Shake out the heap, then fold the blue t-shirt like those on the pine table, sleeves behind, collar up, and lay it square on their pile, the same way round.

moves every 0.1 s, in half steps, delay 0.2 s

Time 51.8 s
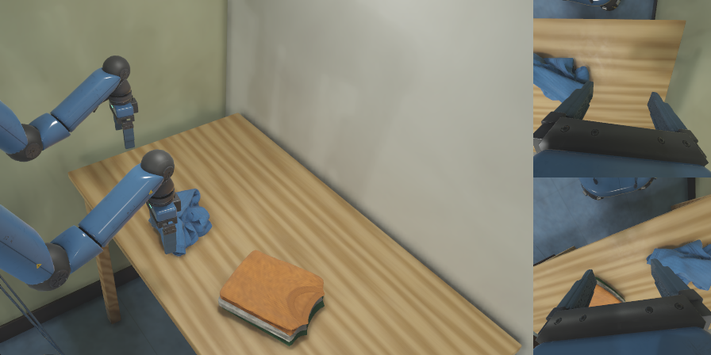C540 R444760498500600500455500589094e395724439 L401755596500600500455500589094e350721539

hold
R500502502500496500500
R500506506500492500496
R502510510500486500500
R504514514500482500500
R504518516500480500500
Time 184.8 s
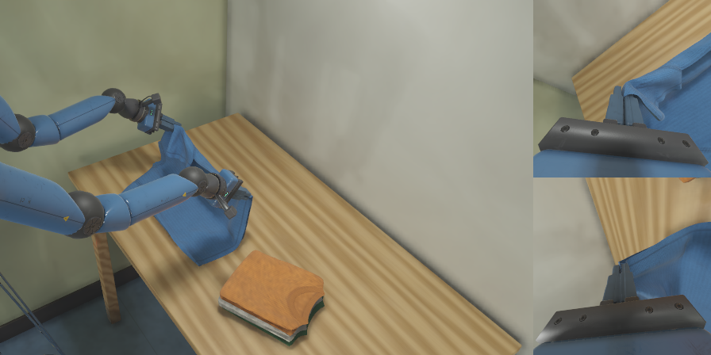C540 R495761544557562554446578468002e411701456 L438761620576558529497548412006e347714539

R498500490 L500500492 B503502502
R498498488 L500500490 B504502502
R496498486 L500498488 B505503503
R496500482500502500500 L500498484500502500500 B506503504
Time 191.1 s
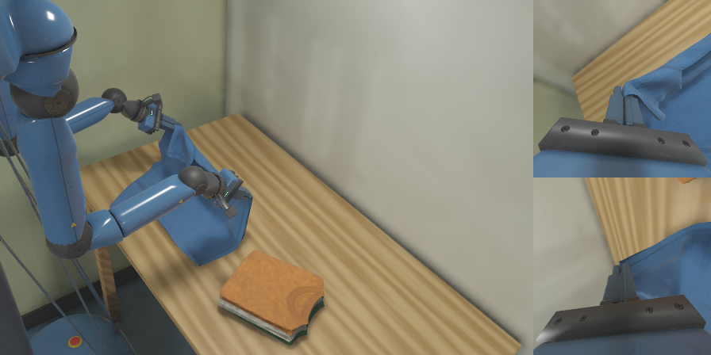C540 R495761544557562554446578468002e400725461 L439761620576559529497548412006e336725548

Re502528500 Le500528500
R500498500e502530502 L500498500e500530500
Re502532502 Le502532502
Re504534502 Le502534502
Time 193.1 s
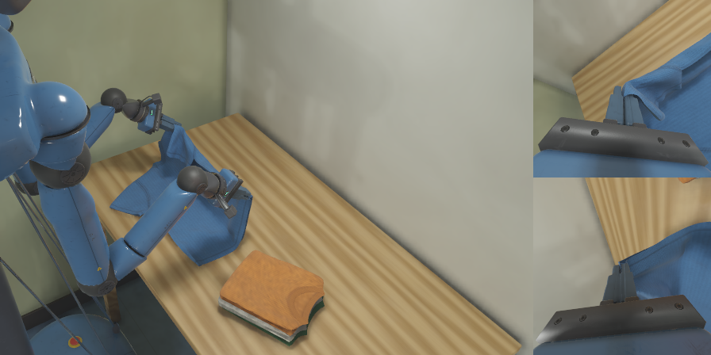C540 R495760544557562554446578468002e410766469 L439760620576559529497548412006e344766555

Re522538516 L500500500e520538518
Re522538518 Le520538518
R500500500e522534518 Le520534518
Re518526514 Le516528514
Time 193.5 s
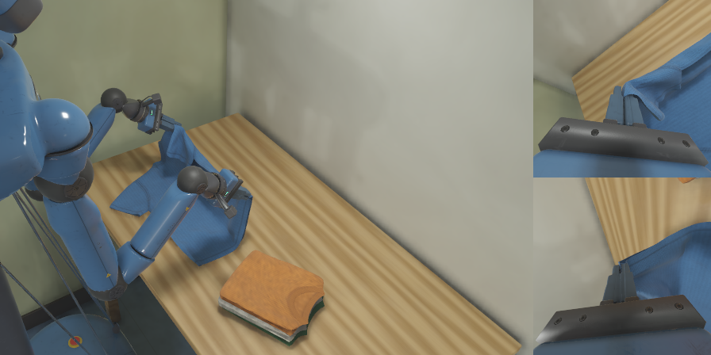C540 R495760544557562554446578468002e414775473 L439760620576559529497548412006e348775559

Re514520512 L500500500e512520512
Re512518510 Le510518510
Re510514508 Le510516508
hold
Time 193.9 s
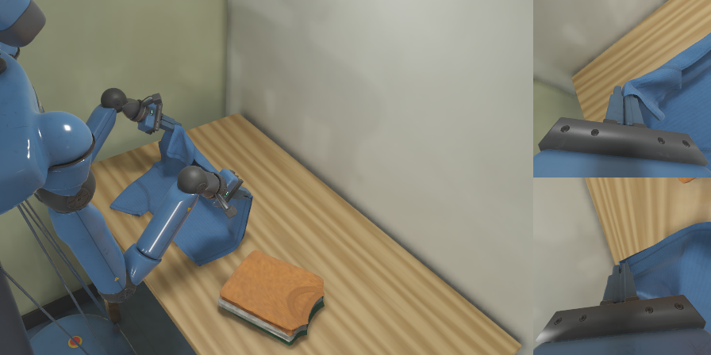C540 R495760544557562554446578468002e418780476 L439760620576559529497548412006e351780562

R500502500e506508504 Le504508504
Re504508504
hold
L500500500
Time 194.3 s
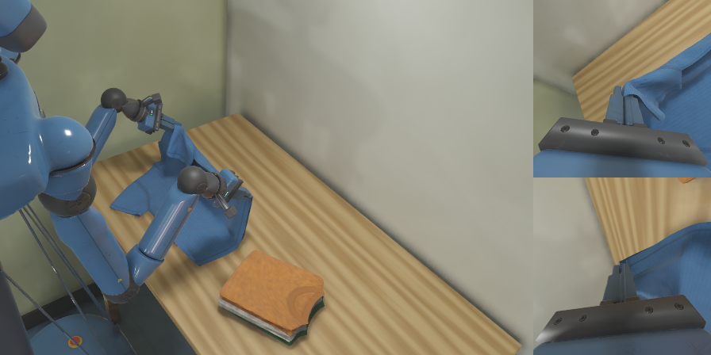C540 R495761544557562554446578468002e419782477 L439761620576559529497548412006e353782563

hold
hold
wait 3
R506506502 L504506504498498500500
R512512508498500502500 L510514508496498502500
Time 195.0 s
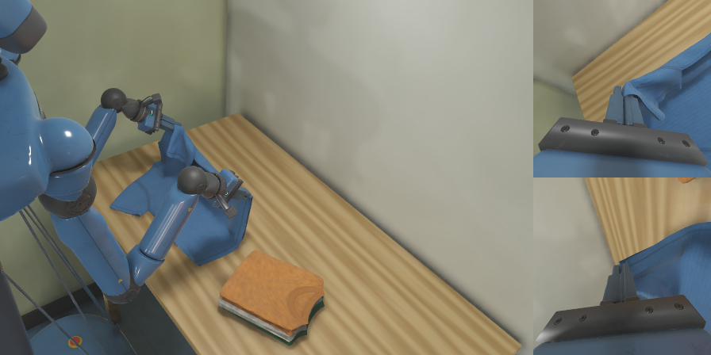C540 R495761544557562554446578468002e419782477 L439761620576559529497548412006e353782563

R516516512496500504500 L516518512494496502500
R520522514494500504500 L520522516492496502500
R524526516494500504500 L522526518492496504500
R524526518494500504500 L524528520492494504500
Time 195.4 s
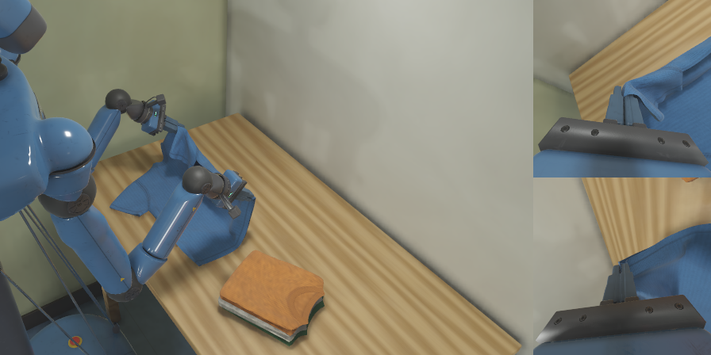C540 R499765547556565552444575466002e421781479 L442764622574561528498544410006e354781565

R526530518494500504500 L526530520490494504500
R528532518494500506500 L526532520488494504500
R528532518494500506500 L526532522488492504500
R528532520494500506500 L526532522490492504500
